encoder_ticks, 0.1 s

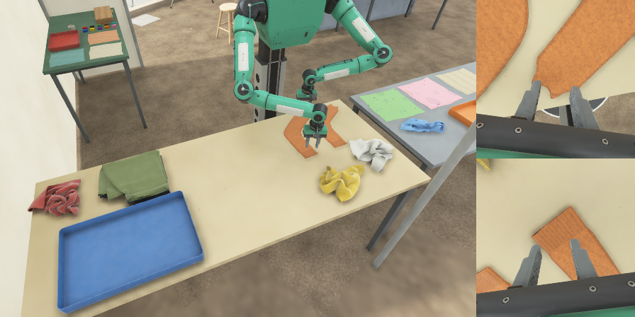R joints 45 19 -66 78 -133 87 -107, 591 -82 836, 0 0 -100, -37 -93 0, 40. L joints 59 21 -114 118 47 -76 87, 295 37 837, -1 0 -100, -37 -93 0, 40. Torso joints 788. Base. Camera 1498 -800 1870, -66 23 -72, 34 94 -2
2557,2261,1301,2940,538,3036,835,40,2725,2291,746,3392,2581,1183,3040,40,788,0,0,2048

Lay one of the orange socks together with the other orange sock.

2547,2255,1298,2918,530,3017,826,40,2710,2286,740,3368,2568,1197,3033,40,788,0,0,2048
